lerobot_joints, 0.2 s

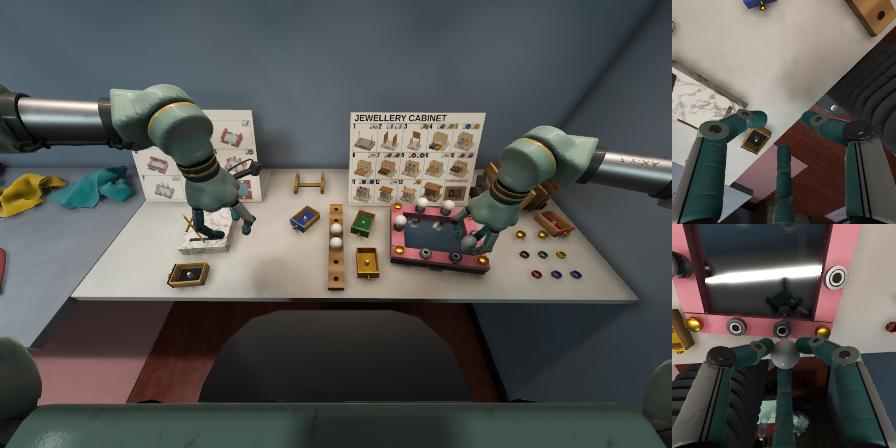R joints 105 63 -112 116 -116 95 -33, 427 -333 927, 0 0 -100, -57 -82 0, 30, tips 0 -22 147, 21 12 147, -21 12 146. L joints 116 48 -115 120 -105 92 -71, 423 231 988, 0 0 -100, -35 -94 0, 46, tips 0 31 146, 26 -15 146, -27 -15 146. Torso joints 349. Base. Head 0 50. Camera 103 -1 1379, 64 0 -77, 0 -100 0
{"right_j1.pos": 105.3, "right_j2.pos": 62.6, "right_j3.pos": -111.8, "right_j4.pos": 115.6, "right_j5.pos": -115.9, "right_j6.pos": 95.4, "right_j7.pos": -32.7, "right_grip.pos": 21, "right_thumb_x.pos": 0.0, "right_thumb_y.pos": -21.6, "right_thumb_z.pos": 147.0, "right_index_x.pos": 20.6, "right_index_y.pos": 11.8, "right_index_z.pos": 146.8, "right_middle_x.pos": -20.5, "right_middle_y.pos": 12.3, "right_middle_z.pos": 146.1, "left_j1.pos": 116.3, "left_j2.pos": 48.1, "left_j3.pos": -114.9, "left_j4.pos": 119.9, "left_j5.pos": -105.0, "left_j6.pos": 92.3, "left_j7.pos": -71.1, "left_grip.pos": 32, "left_thumb_x.pos": 0.0, "left_thumb_y.pos": 31.3, "left_thumb_z.pos": 146.2, "left_index_x.pos": 26.5, "left_index_y.pos": -15.1, "left_index_z.pos": 146.4, "left_middle_x.pos": -26.8, "left_middle_y.pos": -15.4, "left_middle_z.pos": 146.2, "t1.pos": 349.4, "forward.pos": 0.0, "left.pos": 0.0, "turn_left.pos": 0.0, "pan.pos": -0.1, "tilt.pos": 50.0}

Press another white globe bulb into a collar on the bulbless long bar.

{"right_j1.pos": 101.1, "right_j2.pos": 61.7, "right_j3.pos": -112.0, "right_j4.pos": 115.4, "right_j5.pos": -117.7, "right_j6.pos": 91.6, "right_j7.pos": -29.8, "right_grip.pos": 11, "right_thumb_x.pos": 0.0, "right_thumb_y.pos": -17.3, "right_thumb_z.pos": 145.4, "right_index_x.pos": 16.2, "right_index_y.pos": 7.4, "right_index_z.pos": 144.8, "right_middle_x.pos": -17.6, "right_middle_y.pos": 10.3, "right_middle_z.pos": 145.3, "left_j1.pos": 116.3, "left_j2.pos": 48.1, "left_j3.pos": -115.0, "left_j4.pos": 119.9, "left_j5.pos": -105.0, "left_j6.pos": 92.3, "left_j7.pos": -71.2, "left_grip.pos": 32, "left_thumb_x.pos": 0.0, "left_thumb_y.pos": 30.8, "left_thumb_z.pos": 146.2, "left_index_x.pos": 27.2, "left_index_y.pos": -15.8, "left_index_z.pos": 146.3, "left_middle_x.pos": -26.9, "left_middle_y.pos": -15.6, "left_middle_z.pos": 146.1, "t1.pos": 349.4, "forward.pos": 0.0, "left.pos": 0.2, "turn_left.pos": 0.0, "pan.pos": -0.2, "tilt.pos": 50.0}
